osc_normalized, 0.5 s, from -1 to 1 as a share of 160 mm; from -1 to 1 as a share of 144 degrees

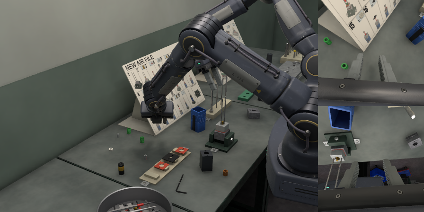R 425 -247 183, -47 9 -88, -18 -98 0, 47. L 583 -44 95, 20 -63 -75, -95 -31 0, 29. Base. Camera 77 1126 721, 36 -84 -41, -92 -39 -2

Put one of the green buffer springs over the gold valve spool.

[0.000, 0.000, 0.000, 0.000, 0.000, 0.000, 0.14, 0.651, 0.065, -0.148, -0.002, -0.001, 0.097, 0.47, 0.000, 0.000, 0.000]
